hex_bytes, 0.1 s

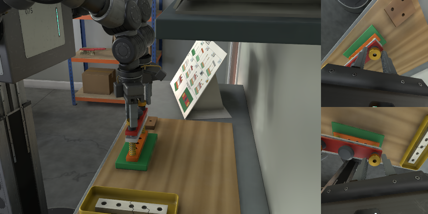R -80 424 878, 0 100 0, 31 0 -95, 37. L -60 426 1016, 0 100 0, 90 0 44, 37. Base. Camera 588, 0 40 92, 100 -1 0

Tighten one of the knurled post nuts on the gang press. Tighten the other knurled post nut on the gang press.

8008008008018017EEC658008057FF7FE7FF7EBC5F800800800
